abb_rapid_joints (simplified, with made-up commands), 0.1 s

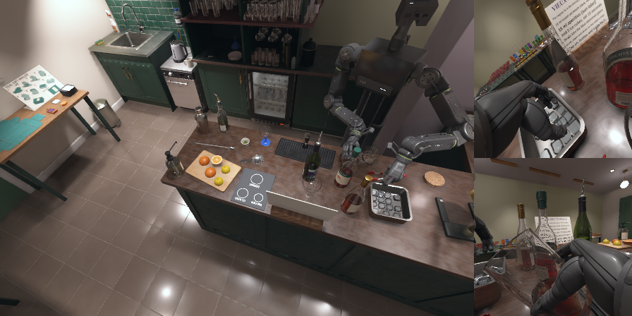R joints 12 1 -58 99 -48 -49 107, 473 149 114, 51 65 -57, 86 -33 39, 81, tips 12 -14 102, 17 81 107, 3 80 107, -11 80 104, -24 81 89. L joints 25 58 -27 110 41 -70 54, 534 327 144, 4 -16 -99, -96 -29 1, 40, tips 12 -13 104, 20 -65 105, 5 -66 105, -8 -34 55, -18 -33 50. Torso joints 924. Base. Camera 1396 332 1141, -36 -50 -79, -73 68 -10
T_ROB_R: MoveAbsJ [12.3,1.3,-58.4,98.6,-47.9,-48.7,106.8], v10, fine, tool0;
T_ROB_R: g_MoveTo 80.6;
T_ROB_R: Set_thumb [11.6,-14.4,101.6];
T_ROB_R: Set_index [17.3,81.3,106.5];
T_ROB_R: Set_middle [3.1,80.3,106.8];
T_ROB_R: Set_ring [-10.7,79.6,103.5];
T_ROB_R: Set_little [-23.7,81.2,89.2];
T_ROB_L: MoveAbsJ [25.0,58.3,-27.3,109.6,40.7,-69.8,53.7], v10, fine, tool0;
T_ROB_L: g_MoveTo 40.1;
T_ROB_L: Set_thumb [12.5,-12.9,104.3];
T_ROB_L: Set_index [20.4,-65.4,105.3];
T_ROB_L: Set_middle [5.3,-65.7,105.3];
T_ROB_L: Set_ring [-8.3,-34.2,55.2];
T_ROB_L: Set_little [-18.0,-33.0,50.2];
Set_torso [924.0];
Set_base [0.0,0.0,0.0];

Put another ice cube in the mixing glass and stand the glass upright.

T_ROB_R: MoveAbsJ [12.2,1.4,-58.4,99.0,-48.0,-48.7,106.6], v20, fine, tool0;
T_ROB_R: g_MoveTo 67.6;
T_ROB_R: Set_thumb [12.5,13.2,105.9];
T_ROB_R: Set_index [17.4,67.7,108.4];
T_ROB_R: Set_middle [4.0,64.8,105.7];
T_ROB_R: Set_ring [-9.4,72.2,103.5];
T_ROB_L: MoveAbsJ [31.3,54.2,-34.7,103.3,30.5,-77.0,58.0], v300, fine, tool0;
T_ROB_L: g_MoveTo 40.4;
T_ROB_L: Set_thumb [13.2,-13.0,104.3];
T_ROB_L: Set_index [20.4,-65.1,105.3];
T_ROB_L: Set_middle [5.3,-65.3,105.2];
T_ROB_L: Set_ring [-8.3,-34.3,54.7];
T_ROB_L: Set_little [-17.6,-33.1,49.9];
